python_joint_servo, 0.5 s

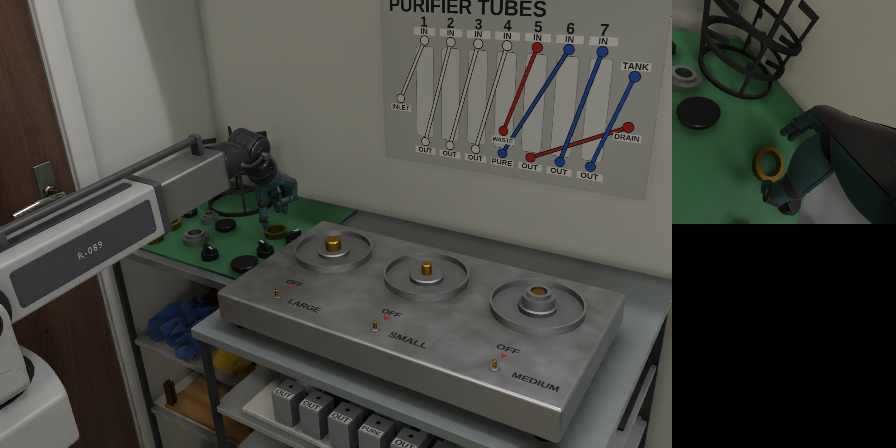R joints 1 93 140 12 -58 -19, 770 34 56, -1 0 -100, 96 26 -1, 70, tips 15 5 122, 24 89 123, 7 90 123, -9 31 78, -18 32 71. Torso joints 578. Base. Camera -281 -905 706, 73 53 -44, 56 -82 -7
arm.servo_j([0.017, 1.617, 0.140, 0.202, -1.010, -0.336])
arm.gripper.move(0.070)
arm.move_thumb(0.015, 0.005, 0.122)
arm.move_index(0.024, 0.089, 0.123)
arm.move_middle(0.007, 0.090, 0.123)
arm.move_ring(-0.009, 0.031, 0.078)
arm.move_little(-0.018, 0.032, 0.071)
torso.move(0.578)
base.move(0.000, 0.000, 0.000)

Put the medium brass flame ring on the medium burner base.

arm.servo_j([0.019, 1.566, 0.138, 0.210, -0.959, -0.352])
arm.gripper.move(0.046)
arm.move_thumb(0.015, 0.013, 0.122)
arm.move_index(0.024, 0.076, 0.123)
arm.move_middle(0.007, 0.076, 0.123)
arm.move_little(-0.018, 0.032, 0.070)
